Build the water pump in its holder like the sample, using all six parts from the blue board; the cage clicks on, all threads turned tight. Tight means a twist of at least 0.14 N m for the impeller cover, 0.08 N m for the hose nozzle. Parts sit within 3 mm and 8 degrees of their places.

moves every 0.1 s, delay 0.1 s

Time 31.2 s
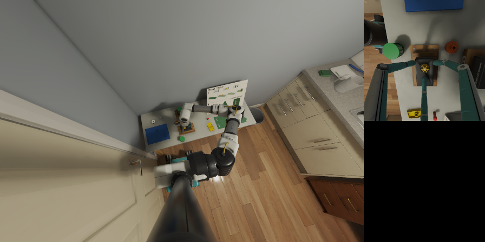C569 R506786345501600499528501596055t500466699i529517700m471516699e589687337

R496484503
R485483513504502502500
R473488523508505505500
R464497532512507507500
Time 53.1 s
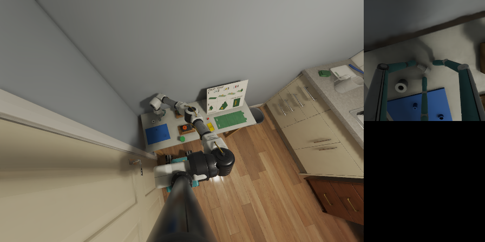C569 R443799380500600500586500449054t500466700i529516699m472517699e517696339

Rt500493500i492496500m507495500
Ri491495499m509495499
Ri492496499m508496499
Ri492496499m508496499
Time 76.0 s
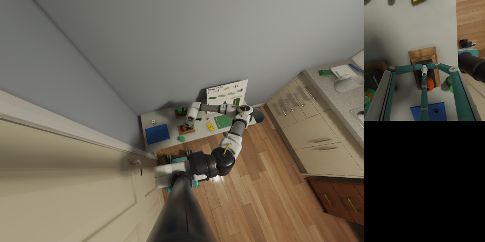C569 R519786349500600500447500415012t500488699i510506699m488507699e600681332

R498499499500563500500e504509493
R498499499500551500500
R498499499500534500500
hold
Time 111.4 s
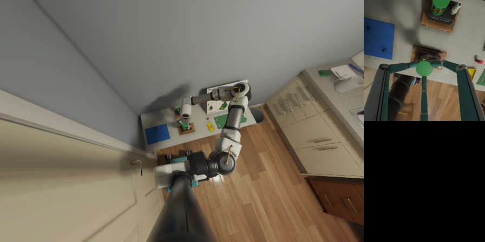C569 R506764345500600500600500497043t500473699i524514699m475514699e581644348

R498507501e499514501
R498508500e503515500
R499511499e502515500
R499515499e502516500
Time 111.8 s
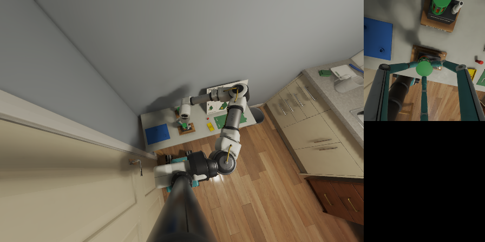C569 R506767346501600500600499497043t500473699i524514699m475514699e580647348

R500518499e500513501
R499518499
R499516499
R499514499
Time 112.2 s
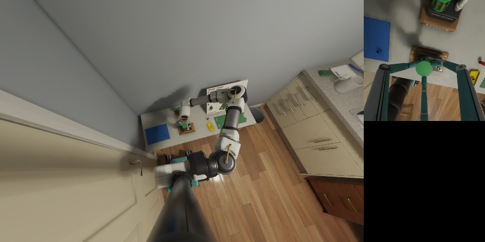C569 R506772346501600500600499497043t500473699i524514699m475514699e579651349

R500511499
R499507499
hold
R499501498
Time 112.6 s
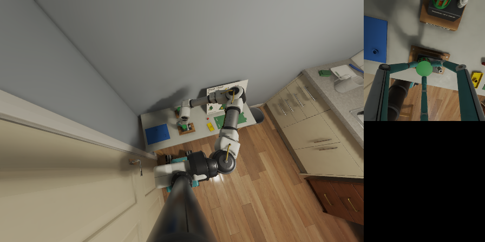C569 R506776346501600500600499497043t500473699i524513699m475514699e578654349

Ri489494497
hold
hold
Rt500506499i492495498m510494497
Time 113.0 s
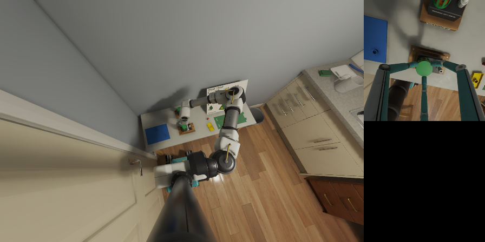C569 R506777346501600500600499497043t500473699i524513699m475514699e578654349

Rt500502499i497498499m503498499
Rt500499500i501500500m499500500
Rt500499500i501501500m499501500
Rt500499500i501501500m499501500
Rt500498500i502501500m498501500
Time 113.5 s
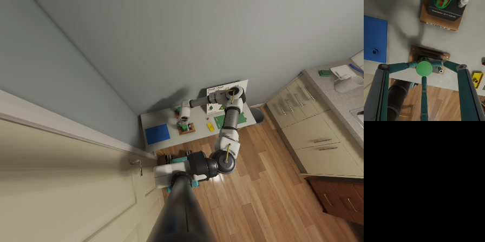C569 R506777346501600500600499497047t500471699i525514699m473515699e578654349

Rt500497500i503501500m497501500
Ri503502500m498501500
Rt500498500m499501500
Rt500498501
Ri501501501
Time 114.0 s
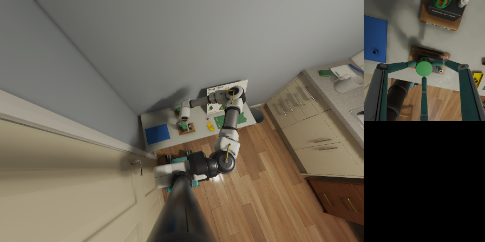C569 R506777346501600500600499497054t500466699i529517699m471516699e578654349

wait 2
R500496499
R500493499
R500491498500500501500
R500491498
R500493499m499501501
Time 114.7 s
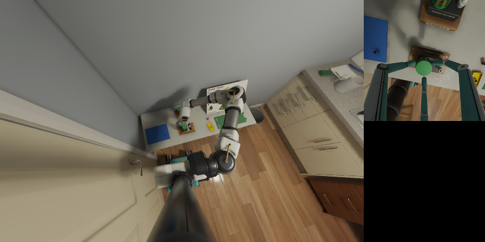C569 R506775346501600500600499497055t500466700i530517700m471516699e579653349

R500495499
hold
hold
hold
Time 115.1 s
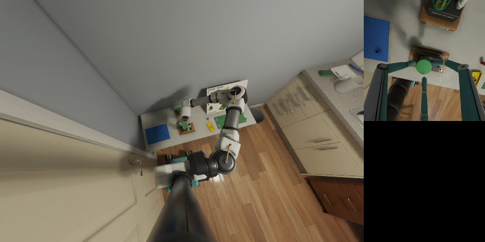C569 R506774345500600500600500497056t500466700i530517700m470517700e580652348

Rt500503500i497498500m503498500
Rt500509500i492495500m508495500
Rt500512500i489494500m511494500
Rt500512500i489494500m511494500
Rt500512500i489494500m511494500
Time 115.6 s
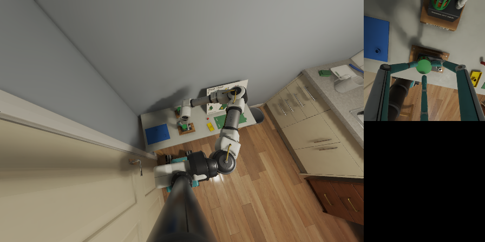C569 R506774345500600500600500497039t500475700i522513700m477513700e580652348

Rt500506498i492495497m508495497
Rt500520492i475485489m525485489
Rt500501500i499499500m502499500
Rt500512496i485492494m515492494
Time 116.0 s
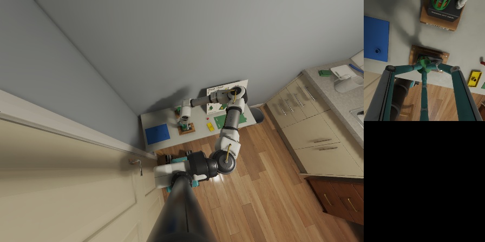C569 R506774345500600500600500497003t500490696i506503696m494503696e580652348

Rt500494504i506504504m495504504
Rt500500501i498499500m503499500
Rt500495503i506504503m494504503
Rt500498501
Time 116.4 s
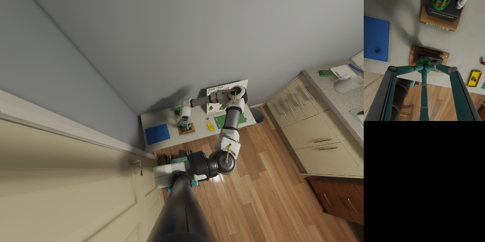C569 R506774345500600500600500497004t500490699i506503698m494503698e580652348

R499501499
R499502499
R499504499
R500505499
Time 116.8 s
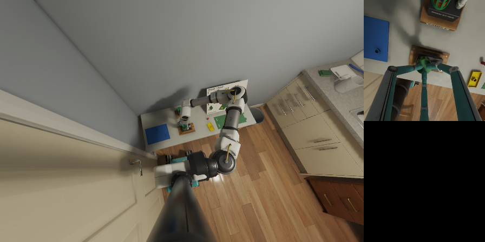C569 R506774345500600500600500497012t500488700i511506699m489506700e580653348

R500507499
R500509499
R500512499t500499500
R500514499
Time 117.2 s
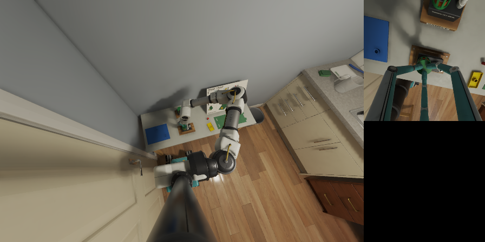C569 R506775346500600500600500497012t500488699i511506699m489506699e580653349

R500516499
R501517499t500503499i495497499m505497499
R501518499t500510497i486491495m514491495
R501519499t500519493i475484489m525484489
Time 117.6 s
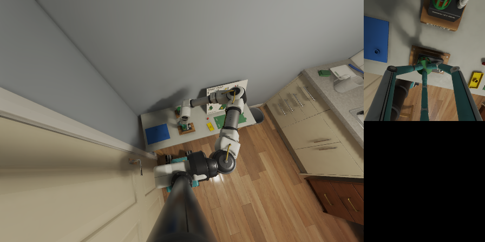C569 R506775347500600500600500497012t500489698i511507698m489507698e579654350

Rt500528487i466479480m534479480
Rt500525490i470482483m530482483
Rt500522491i472484485m528484485
Rt500525490i469482483m531482483
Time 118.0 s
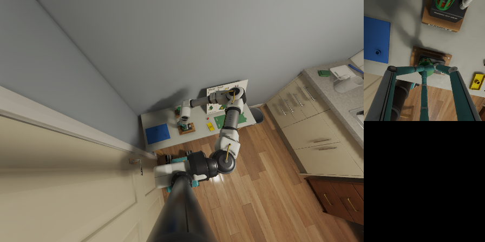C569 R505776347499600500600501497000t500495695i503502694m496502694e580655350

Ri469482482
Rt500525489i468482482m532482482
R506514498t500524490i469482483m531483483
R506508498t500508497i485492493m515492493
R506499498t500475505i519511504m482511504
R507485496t500456505i542525505m458525505
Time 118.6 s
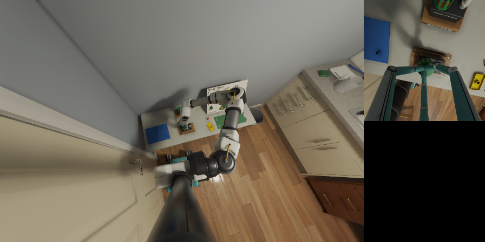C569 R506776347499600500600501497000t500494695i504501695m496501694e581655350

R506469491501500500500t500450505i545527505m455527505
R506459482506500503500t500462500i536521500m464521500e519472491
R509454473512499505500t500489499i511507499m489507499e526469487
R513460467517500507500t500501500i501500500m500501500e527473485
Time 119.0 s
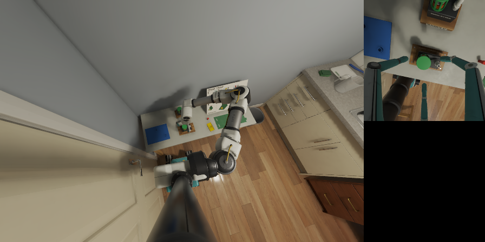C569 R507768343498600503600502497108t500439699i552530699m448530699e583650347

R514468466519500507500i496498501m504498501e527483486
R511479471519500508500
R507487478518500508500t500501500
R503493486513500506500
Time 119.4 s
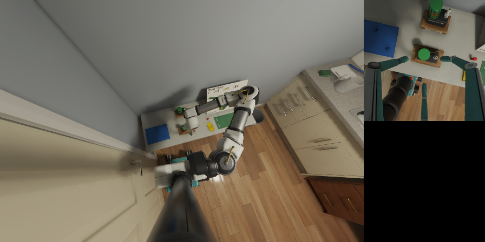C569 R511758335489596526599512499101t500443699i549528700m451528700e592644343

R501496492508500504500
hold
hold
hold
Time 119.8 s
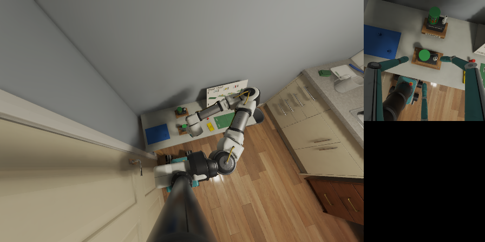C569 R512757333485594532599516500100t500443699i549528700m451528700e593646342

hold
hold
hold
hold
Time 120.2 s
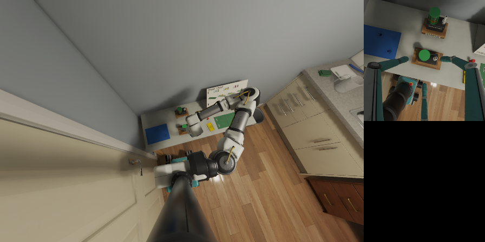C569 R512757333485593532599515500100t500443699i549528700m451528700e593646342

hold
hold
hold
hold
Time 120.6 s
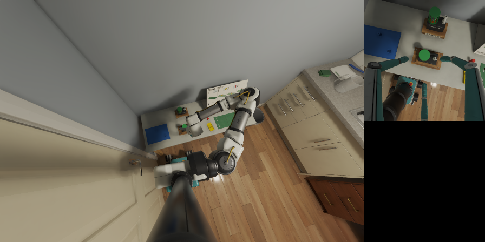C569 R512757333485593532599515500100t500443699i549528700m451528700e593646342

done
